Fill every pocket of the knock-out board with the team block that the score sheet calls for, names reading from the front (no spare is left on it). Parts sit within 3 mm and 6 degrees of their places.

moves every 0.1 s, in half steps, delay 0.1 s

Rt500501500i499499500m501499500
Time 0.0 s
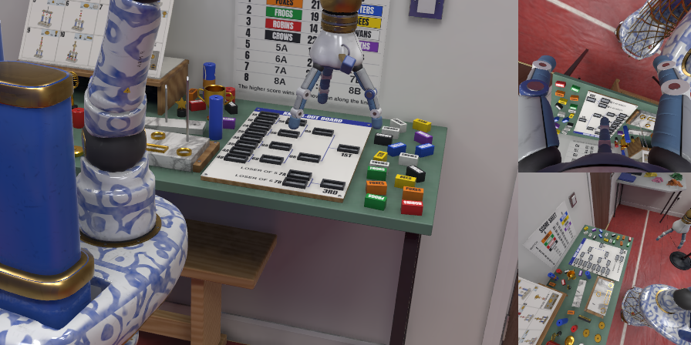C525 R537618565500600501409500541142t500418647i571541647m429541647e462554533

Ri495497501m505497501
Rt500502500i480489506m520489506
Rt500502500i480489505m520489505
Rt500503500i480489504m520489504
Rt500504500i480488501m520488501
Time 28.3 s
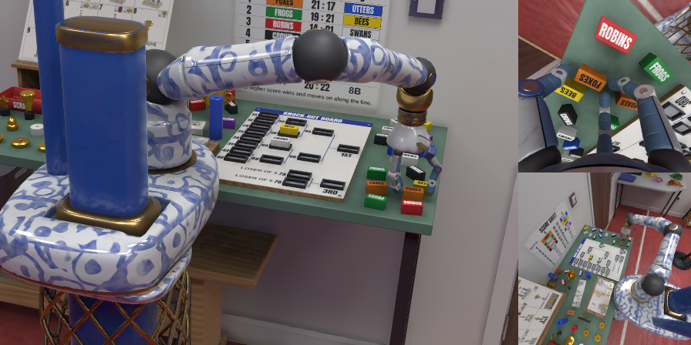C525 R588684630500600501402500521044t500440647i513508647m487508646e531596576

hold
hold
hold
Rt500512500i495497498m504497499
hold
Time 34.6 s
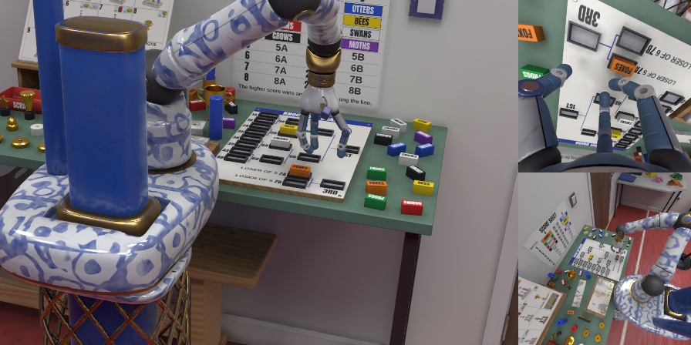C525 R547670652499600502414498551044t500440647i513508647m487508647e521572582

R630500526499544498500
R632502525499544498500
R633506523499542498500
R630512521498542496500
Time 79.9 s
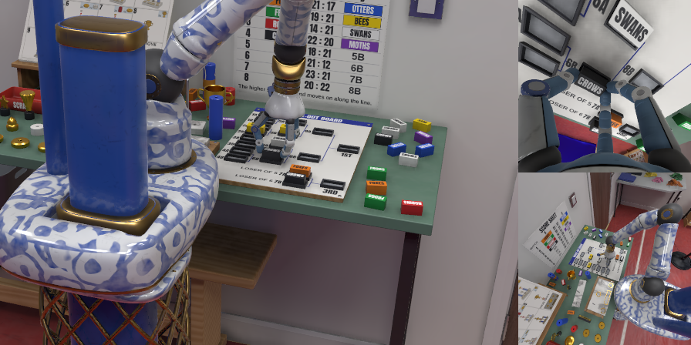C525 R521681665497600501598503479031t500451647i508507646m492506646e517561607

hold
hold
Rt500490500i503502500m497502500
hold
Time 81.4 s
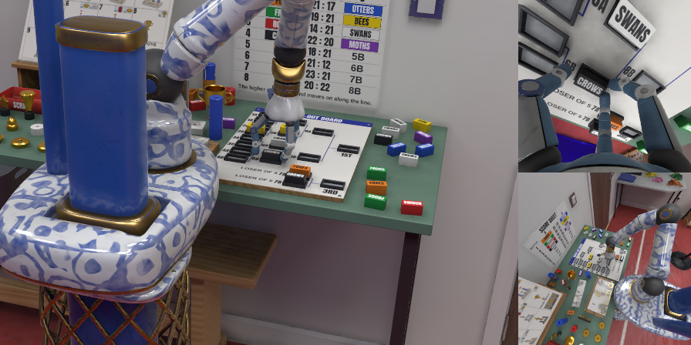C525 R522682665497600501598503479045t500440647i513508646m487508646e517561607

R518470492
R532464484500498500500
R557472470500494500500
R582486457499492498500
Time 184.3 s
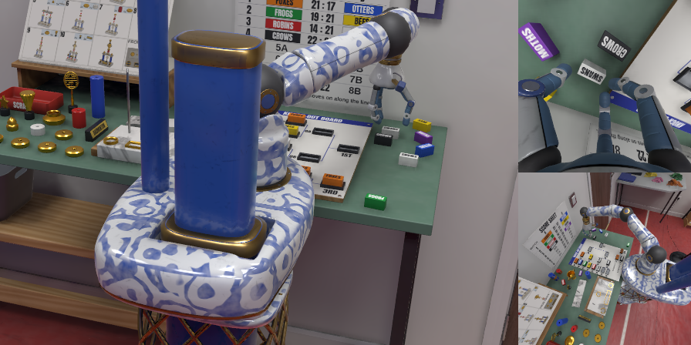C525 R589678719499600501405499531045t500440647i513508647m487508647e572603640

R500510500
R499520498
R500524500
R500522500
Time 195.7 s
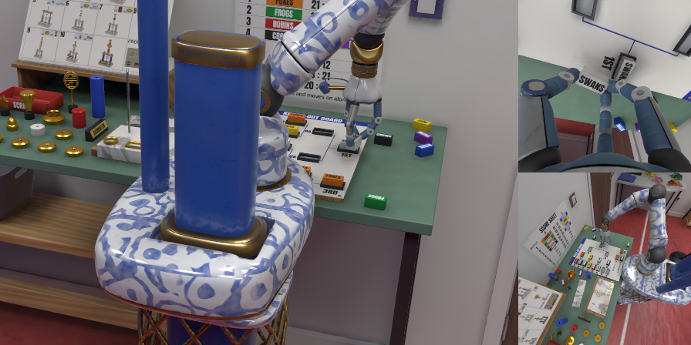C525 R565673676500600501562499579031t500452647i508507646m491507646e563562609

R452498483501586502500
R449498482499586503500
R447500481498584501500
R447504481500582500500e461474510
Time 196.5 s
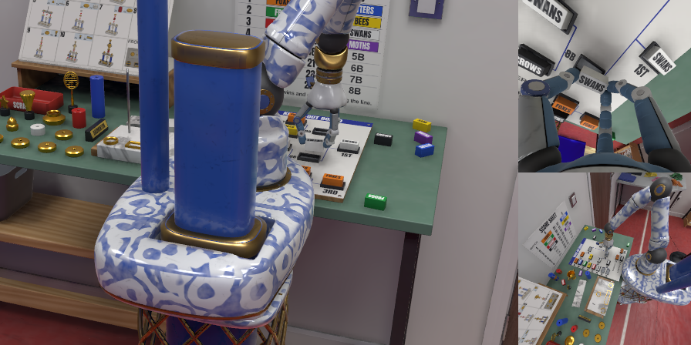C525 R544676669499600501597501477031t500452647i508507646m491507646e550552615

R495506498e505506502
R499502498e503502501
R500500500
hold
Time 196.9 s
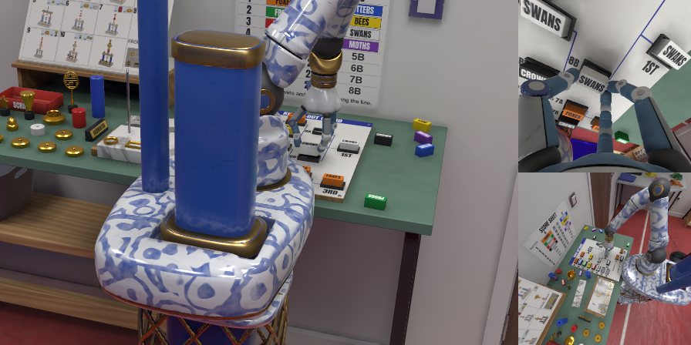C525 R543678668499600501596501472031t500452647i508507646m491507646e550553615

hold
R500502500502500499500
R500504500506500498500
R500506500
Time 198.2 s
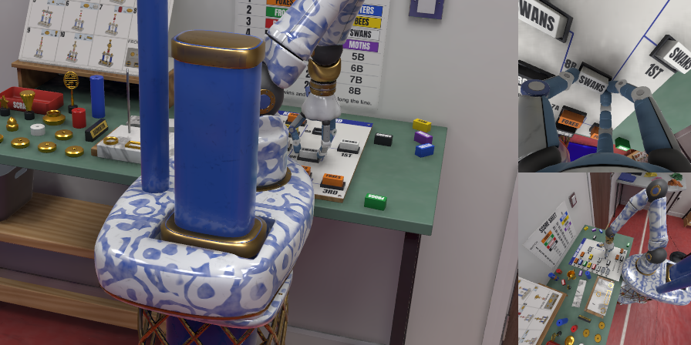C525 R543682668500600503596501472031t500451647i508507646m492507646e553555616

Rt500490500
Rt500491499i503502500m497502500
Rt500496499i502500500m498500500
Rt500499500m498499501
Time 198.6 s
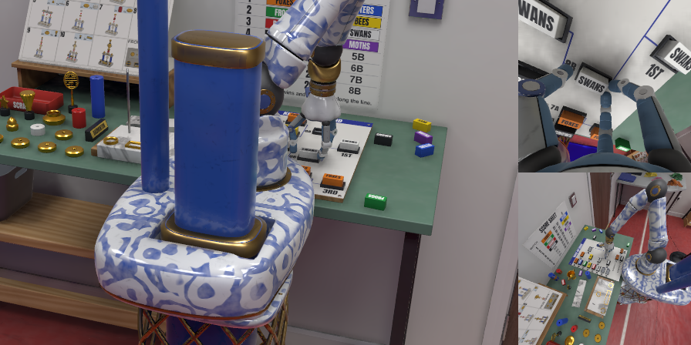C525 R543682668500600503596501472045t500439646i511509646m488509646e553555616

Rt500502501
Ri501499501
Rt500501500m500499500
Ri501499500
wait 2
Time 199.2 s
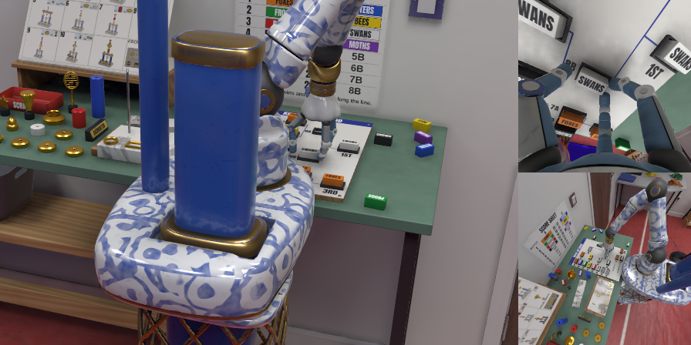C525 R543682668500600503596501472045t500440647i513508647m486508647e553555616

R502490499
R509480501
R522468506500504500500
R537464515500510500500
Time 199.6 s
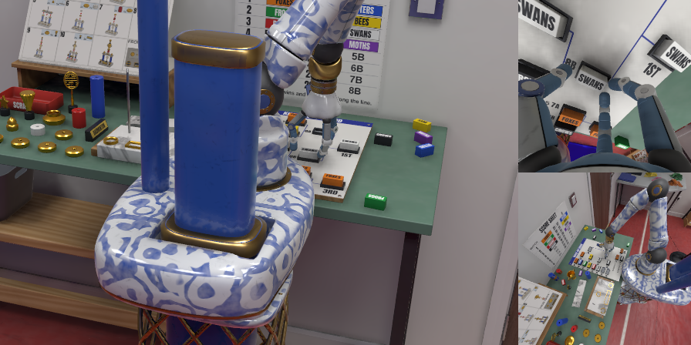C525 R544679668500600503596501471045t500440647i513508646m486508647e552554613

R564476529500518500500
R591490542498526501500
R608498550498530501500
R613500553500532500500e556558514
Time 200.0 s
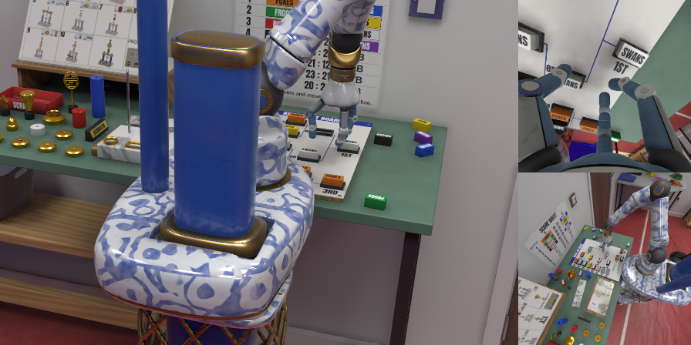C525 R560674676500600502590501457045t500440647i513508646m486508647e559559613

R614500554499532498500e556564515
R616500554499532498500e556572520
R614502554499532498500e546574528
R614502554499532498500e540582533
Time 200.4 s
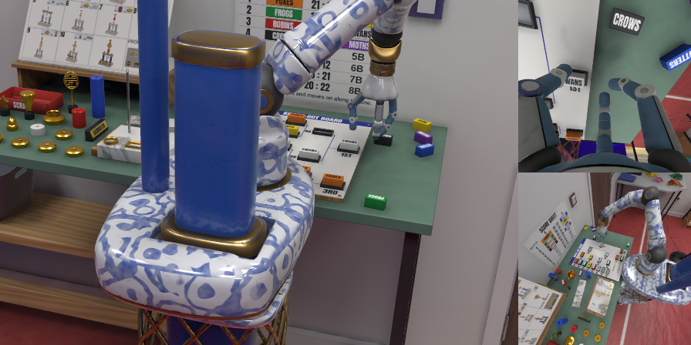C525 R585674688499600501578501437045t500440647i514508646m486508647e571575617

R612502555499532498500e530584546
R610504556501532497500
R599512550501528497500
R580518542501524497500
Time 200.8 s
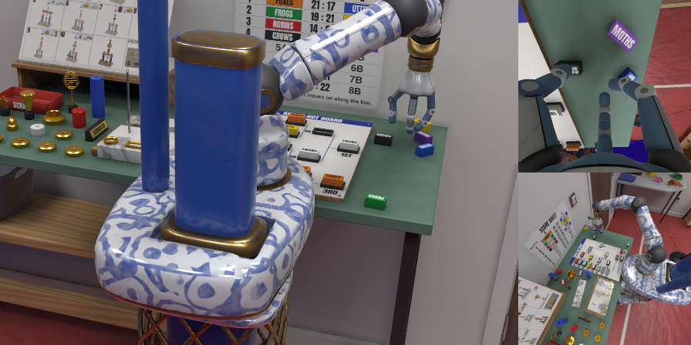C525 R609675699498600500560501420045t500440647i514508646m486508647e575594630

R551518529501516497500
R526514515
R509506507500502496500
hold
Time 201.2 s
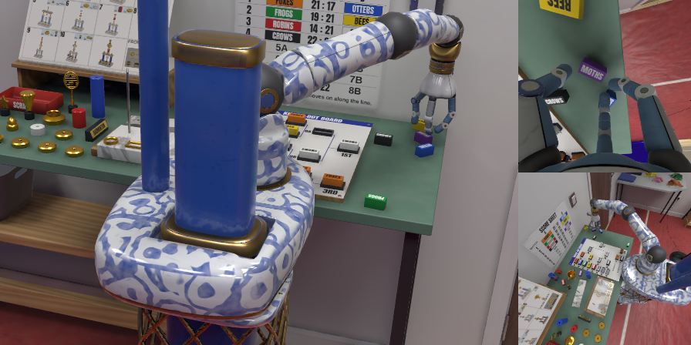C525 R618679704498600501552501415045t500440647i514508646m486508647e574603637

R501500502
hold
hold
R498508501500496500500
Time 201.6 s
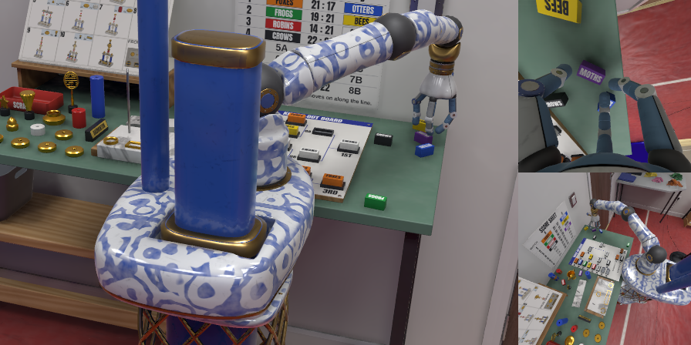C525 R618679704500600501552501415045t500440647i514508646m486508647e574603637

R499518503500492500500
R501524502500494500500
R500524500
R500518500
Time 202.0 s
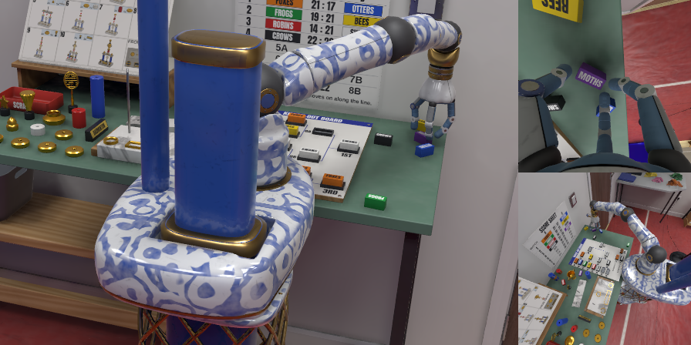C525 R618683705500600500555501417045t500440647i514508646m486508647e574605638

R500510500
R500504500
hold
hold
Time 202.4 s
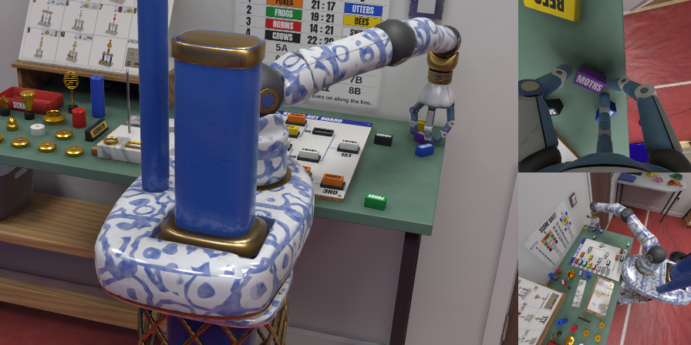C525 R618685705500600500555501417045t500440647i514508646m486508647e574606638

Rt500512500i496498499m505497499
hold
Rt500512500i496498499m505497499
Rt500511500i496497499m505497498
Rt500512499i496497499m505496497
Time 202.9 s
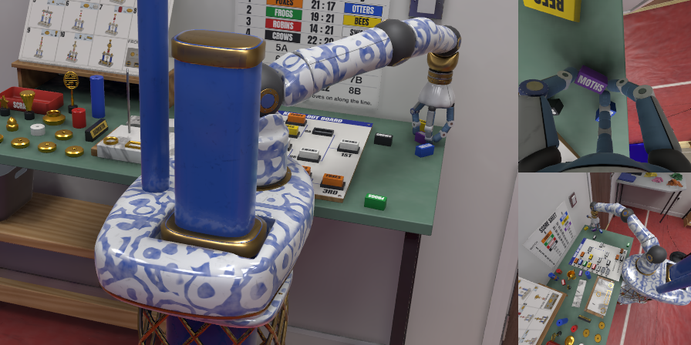C525 R618685705500600500555501417034t500450647i510507646m490507646e574606638

hold
Ri497496499m503494498
Ri498495499m502494498
Rt500509499i499495499
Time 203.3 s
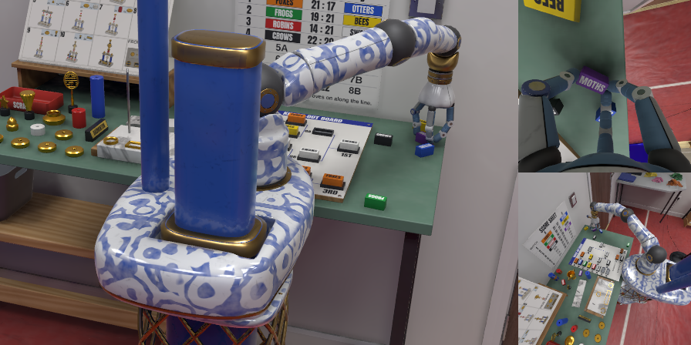C525 R618685705500600500555501417032t500452647i509507646m492508646e574606638

hold
hold
R492488497500498500500
R480474493500496500500
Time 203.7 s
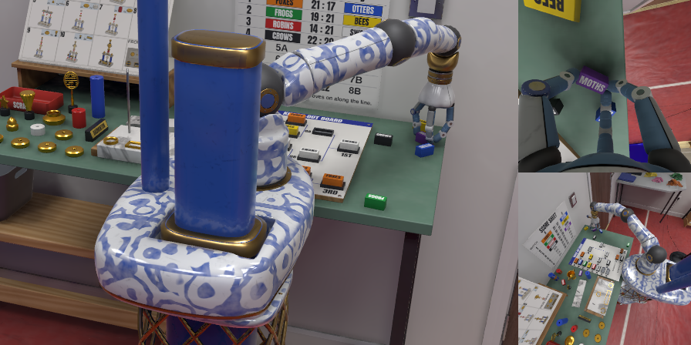C525 R618685705500600500555501417032t500452647i509507647m491508646e574606638

R450452484500492500500
R419436473500488500500
R396442463500482500500
R383462458499480503500
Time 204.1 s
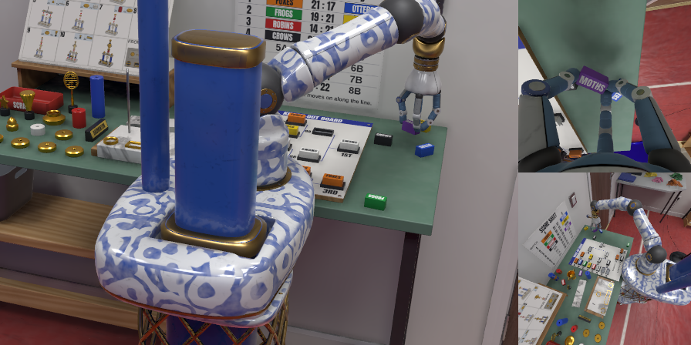C525 R602673699501600501563500422032t500452647i509507647m491508646e574586625

R376482458499480503500
R374492457499480503500
R373496455499478503500
R374498457499478503500
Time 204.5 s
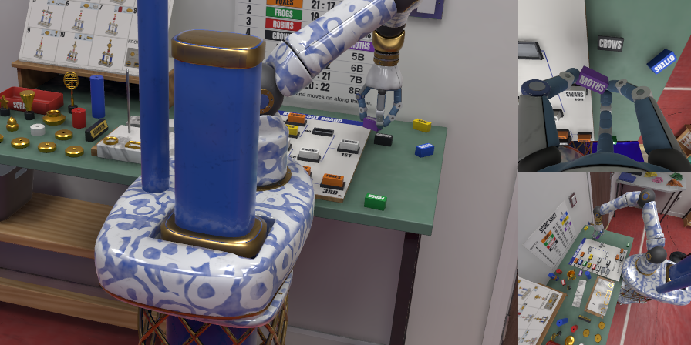C525 R579670691501600501573500432032t500452647i509507647m491508646e570574618

R374500457499480503500
R374500457499480503500
R375500459499478503500
R373500460499478503500
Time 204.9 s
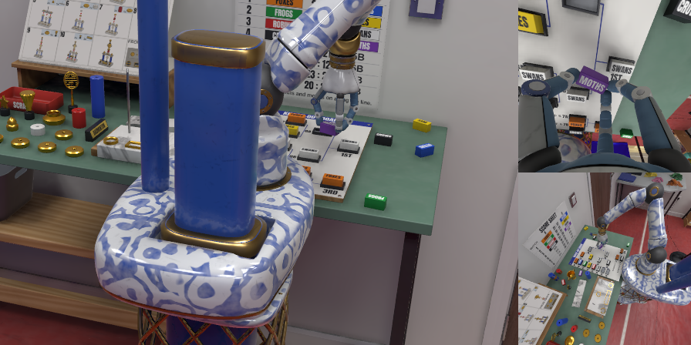C525 R552670681501600501583500444032t500452647i509507647m491508646e562562614

R372498458499480503500
R372498458499480503500
R373502460499478503500
R375506461499478503500
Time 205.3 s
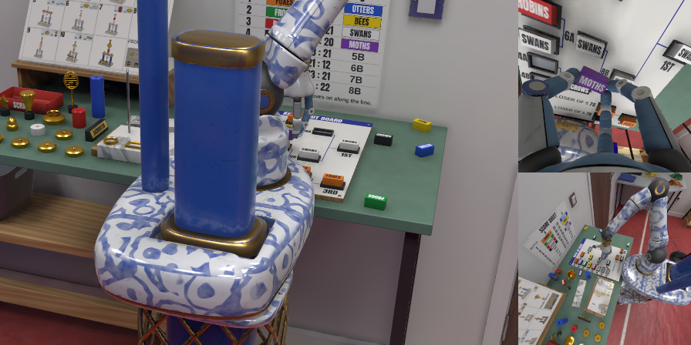C525 R521670671501600501591500459032t500452647i509507647m491508646e549552617

R388520465499482503500
R403534469499484503500
R433532480501490502500
R466520490501494502500
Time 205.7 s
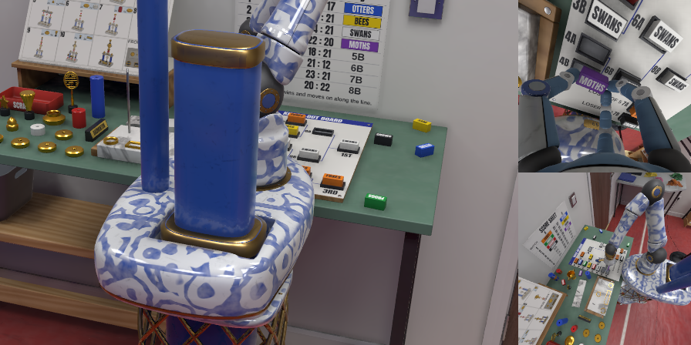C525 R501676664501600501595499470032t500452647i509507647m491508646e540551627

R487508495
hold
hold
hold
R501502502
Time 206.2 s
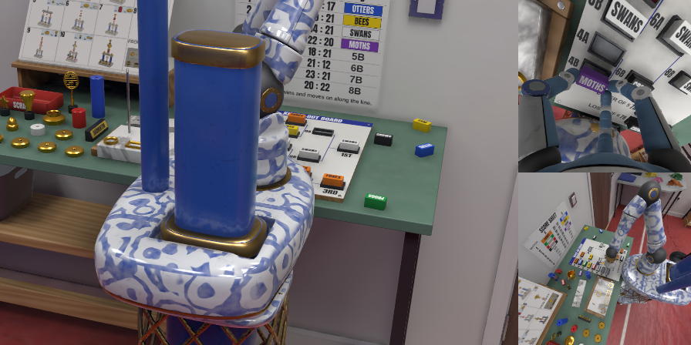C525 R500677663500600501596500471032t500452647i509507647m491508646e539552628

R501504502501500497500
R500506500503500497500
R499508498
R500508500
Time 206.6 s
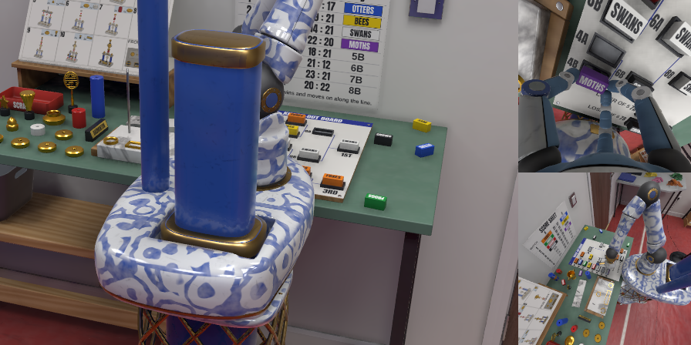C525 R500678663501600502596499471032t500452647i509507647m491508646e538552629

R501510502
R500510500
R500510500
R500508500
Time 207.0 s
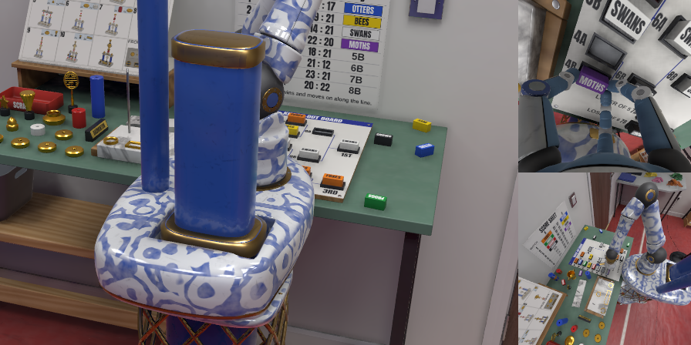C525 R500681663501600502596499471032t500452647i509507647m492508646e538553632

R500504500
hold
hold
Rt500490500i503502500m497502500
hold
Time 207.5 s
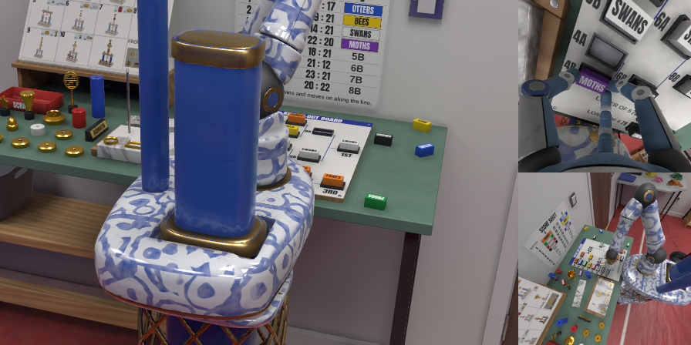C525 R500681663501600502596499471033t500450647i510507647m491508646e538553632

Rt500490500
Rt500490499m497502500
Rt500495499i501499500m498500500
Rt500499500m498499501
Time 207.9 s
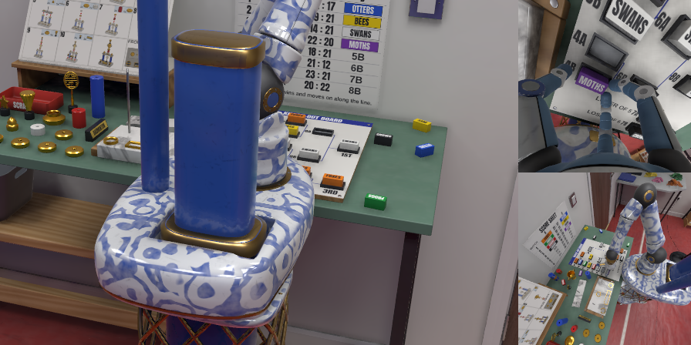C525 R500682663501600502596499471046t500438646i512509647m488510646e538553633

Rt500502500i501499500
hold
Rt500501500m500499500
hold
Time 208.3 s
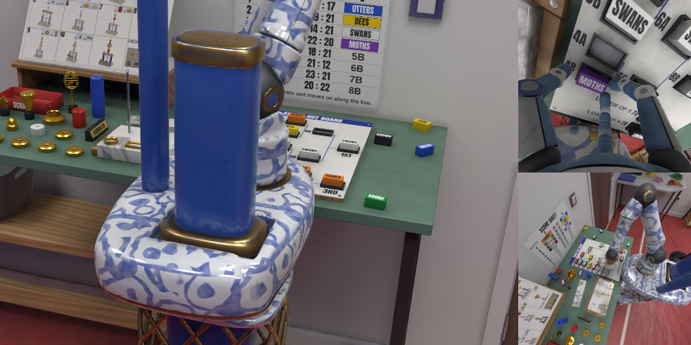C525 R500682663501600502596499471045t500440647i513508647m486508647e538553633

hold
R502492499
R509482501
R522470506502502499500
R536464518504504498500
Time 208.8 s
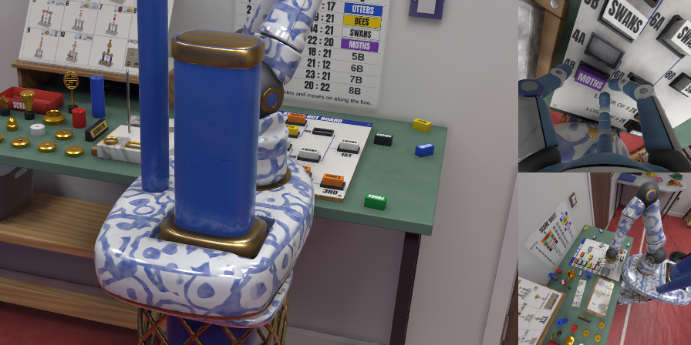C525 R501679663502600502596499471045t500440647i513508647m486508647e538552630

R561474531506506498500
R588488544507508497500
R607498553510510498500
R613500557509512496500
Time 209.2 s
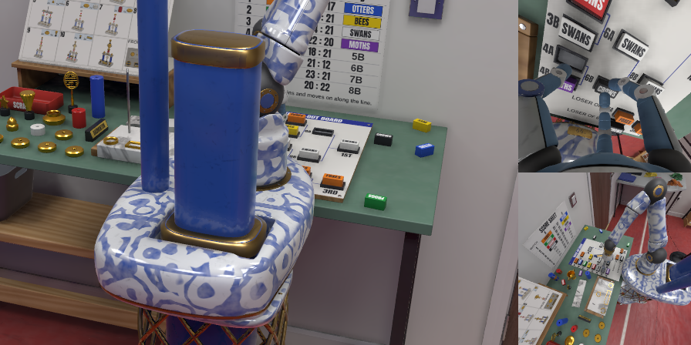C525 R516674671503600507594499466045t500440647i513508647m486508647e543550622

R613500557511512495500
R613500557513510495500
R615500556512510493500
R615500556510512494500
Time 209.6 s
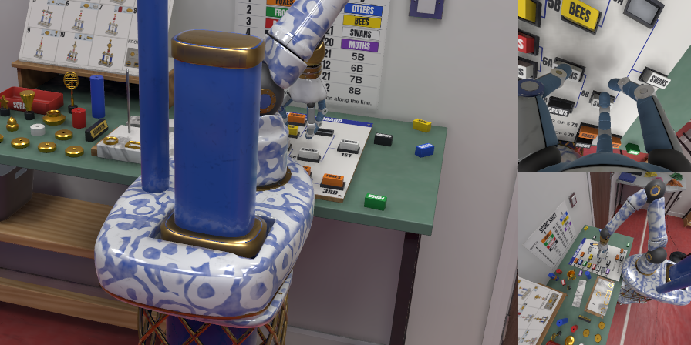C525 R543674686507599515590500457045t500440647i513508647m486508647e555557618

R613500559510512494500
R613500559512512493500
R611500558512512493500
R611500558512512493500
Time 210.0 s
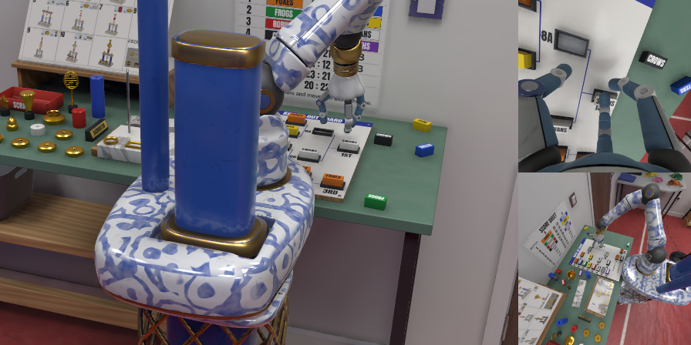C525 R565675697511597521587500450045t500440647i513508647m486508647e561563619

R613502557512510493500
R612502560512510493500
R612500560511512491500
R612500560511512491500e533570523
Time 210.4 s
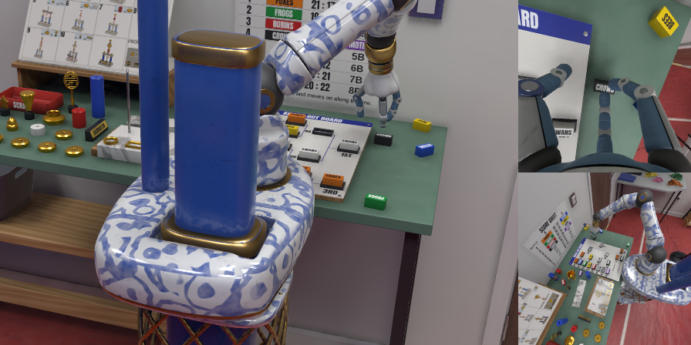C525 R589675710517595526582501443045t500440647i513508647m486508647e569574621

R610502560511512491500
R609504559511512491500
R594512554510510492500
R578520546508508492500
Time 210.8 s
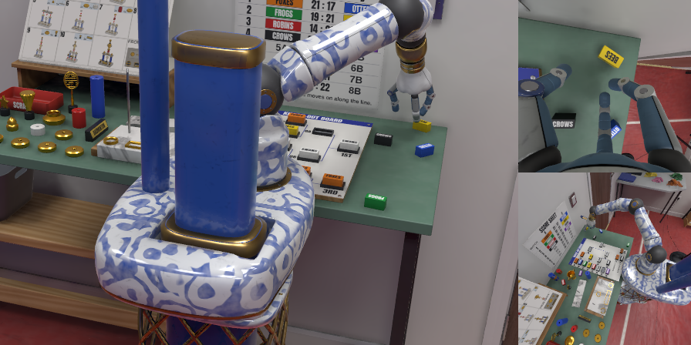C525 R613675722524592531577502436045t500440647i513508647m486508647e574589628

R550518531506504493500
R522512517505502496500
R508506508
hold
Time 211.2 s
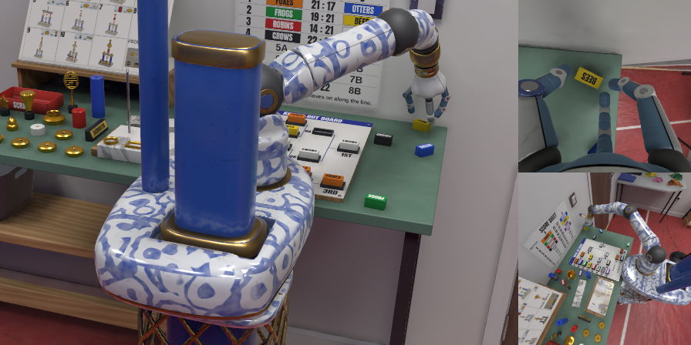C525 R623679728527590533575502434045t500440647i513508647m486508647e575600634

hold
hold
R498508501
R496518502
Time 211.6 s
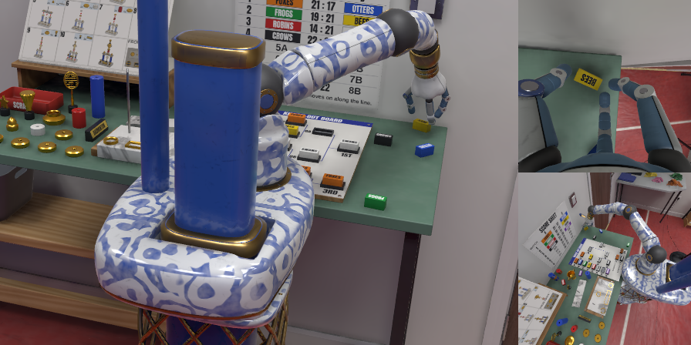C525 R623679728527590533575502434045t500440647i513508647m486508647e575600635

R497524503
R498524501
R500518500
R502512499
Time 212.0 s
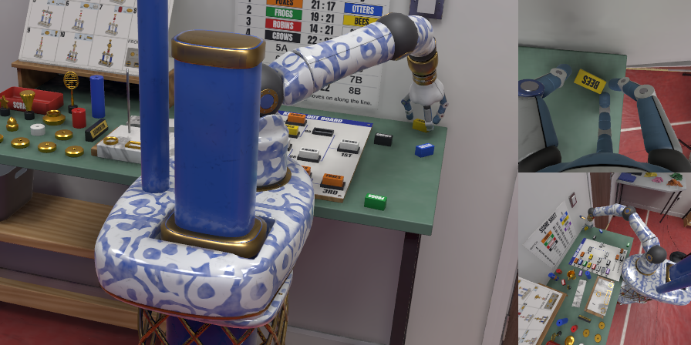C525 R622684728527590533575502434045t500440647i513508647m486508647e575602635

hold
hold
hold
hold
Rt500512500i497498500m503498500
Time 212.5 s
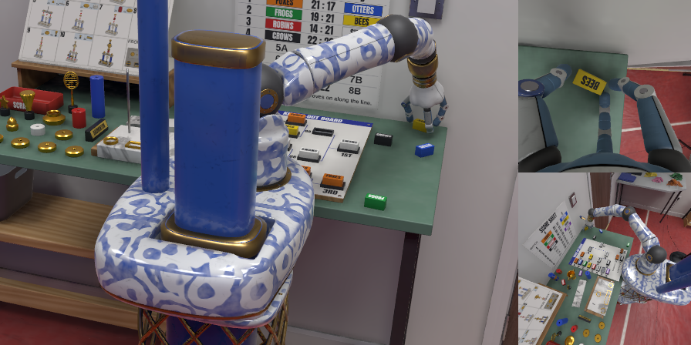C525 R622685728527590533575502434045t500440647i513508647m486508647e575603636

Ri495497498m505497498
Rt500512500i495497498m505497498
Rt500510500i494496498m506497498
Rt500512499i495495497m505496498
